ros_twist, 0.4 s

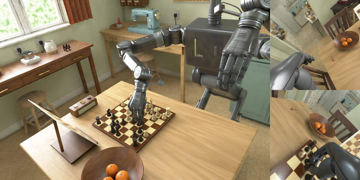R 540 -123 840, -1 0 -100, 96 27 -1, 6, tips 14 36 124, 24 56 126, 6 57 125, -10 42 56, -22 41 51. L 520 261 1179, 0 0 -100, -100 0 0, 96, tips 15 12 123, 21 -106 124, 4 -106 125, -13 -107 122, -28 -104 102. Base. Camera 1093 433 1496, -59 -61 -53, -66 74 -12

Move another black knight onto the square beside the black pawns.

right_twist: {linear: {x: 0.056, y: -0.075, z: -0.037}, angular: {x: 0.01, y: -0.02, z: 0.52}}
right_gripper: {position: 0.000}
right_thumb: {thumb_x: 0.000, thumb_y: 0.000, thumb_z: 0.000}
right_index: {index_x: 0.000, index_y: 0.000, index_z: 0.000}
right_middle: {middle_x: 0.000, middle_y: 0.000, middle_z: 0.000}
right_ring: {ring_x: 0.000, ring_y: 0.000, ring_z: 0.000}
right_little: {little_x: 0.000, little_y: 0.000, little_z: 0.000}
left_twist: {linear: {x: 0.000, y: -0.001, z: 0.000}, angular: {x: 0.00, y: 0.00, z: 0.00}}
left_gripper: {position: 0.096}
left_thumb: {thumb_x: 0.000, thumb_y: 0.000, thumb_z: 0.000}
left_index: {index_x: 0.000, index_y: 0.000, index_z: 0.000}
left_middle: {middle_x: 0.000, middle_y: 0.000, middle_z: 0.000}
left_ring: {ring_x: 0.000, ring_y: 0.000, ring_z: 0.000}
left_little: {little_x: 0.000, little_y: 0.000, little_z: 0.000}
cmd_vel: {linear: {x: 0.000, y: 0.000}, angular: {z: 0.000}}
